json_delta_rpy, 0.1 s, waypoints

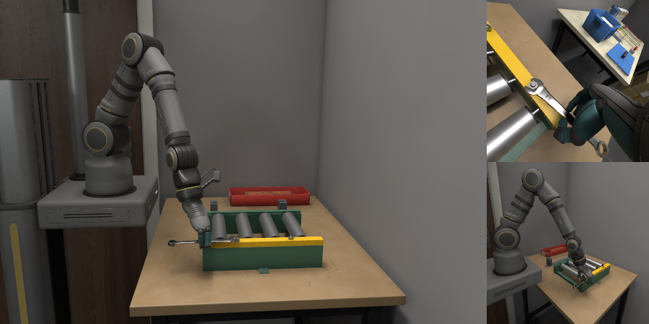R 335 -240 71, 10 32 -94, 20 -94 -29, 7, tips 15 22 90, 16 48 88, 5 36 62. Base. Camera 340 -1132 465, 9 97 -21, 100 -9 1

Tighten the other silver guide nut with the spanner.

{"arm": {"position": {"x": 2.0, "y": 0.3, "z": -1.0}, "rotation": {"roll": -7.1, "pitch": 0.7, "yaw": -0.7}, "grip": 0.12, "thumb": {"thumb_x": 0.0, "thumb_y": -0.2, "thumb_z": 0.0}, "index": {"index_x": -3.2, "index_y": 4.6, "index_z": 1.2}, "middle": {"middle_x": -0.1, "middle_y": 0.3, "middle_z": -0.4}}, "base": {"forward": -0.6, "left": -0.1, "turn_left": 0.0}}
